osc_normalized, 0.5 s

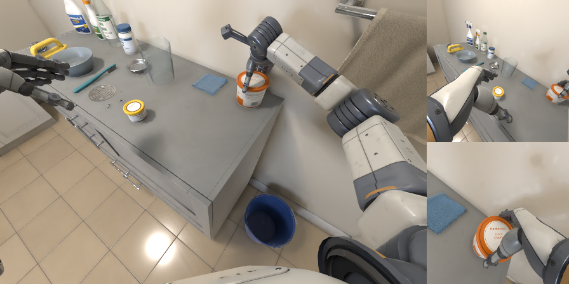R 620 -236 92, 8 8 -99, 81 -59 2, 96, tips 15 -17 121, 21 110 122, 4 112 123, -12 109 120, -28 103 103. L 446 229 255, 28 -71 -65, -95 -29 -9, 96, tips 15 12 123, 21 -106 124, 4 -106 125, -13 -107 122, -28 -104 102. Camera 110 -12 467, 57 -10 -82, -17 -99 0

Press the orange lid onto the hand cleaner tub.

[-0.011, 0.009, -0.059, 0.010, 0.013, -0.001, -1.00, 0.002, 0.035, 0.008, -0.002, -0.018, 0.006, -0.001, -0.016, 0.009, 0.000, 0.000, 0.000, 0.000, 0.000, 0.000, 0.000, 0.000, 0.000, 0.000, 0.000, 0.000, -1.00, 0.000, 0.000, 0.000, 0.000, 0.000, 0.000, 0.000, 0.000, 0.000, 0.000, 0.000, 0.000, 0.000, 0.000, 0.000]
